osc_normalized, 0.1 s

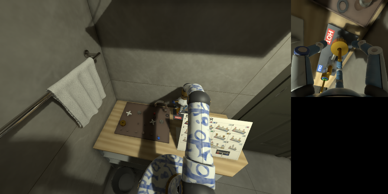R 654 -43 86, -2 1 -100, 99 -14 -3, 72, tips 0 -44 147, 38 22 147, -38 22 146. Base. Camera 20 165 833, 70 13 -71, 18 -98 0

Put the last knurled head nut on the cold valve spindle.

[-0.004, 0.018, 0.113, -0.002, 0.012, 0.014, -0.06, 0.000, 0.000, 0.000, 0.000, 0.000, 0.000, 0.000, 0.000, 0.000, 0.000, 0.000, 0.000]
